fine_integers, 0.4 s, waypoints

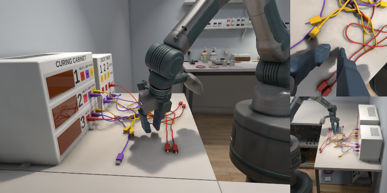R 404 392 34, 25 -29 -92, -56 -82 11, 22. Base. Camera 164 904 314, 45 -84 -30, -88 -47 -3
40391,39204,3353,27745,-8167,4825,2168,0,0,0

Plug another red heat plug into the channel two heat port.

39763,37177,5353,25972,-12699,3374,2128,-7,-4,-1
